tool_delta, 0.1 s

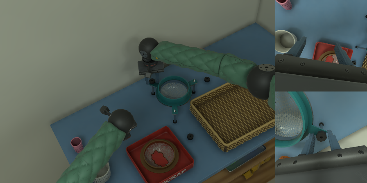R -42 1190 1042, 0 100 0, -99 0 -11, 36. L -170 1119 722, -14 91 39, 85 -9 51, 80. Camera 1288, -7 77 64, 100 9 0

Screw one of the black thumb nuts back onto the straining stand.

R500502499500500460500
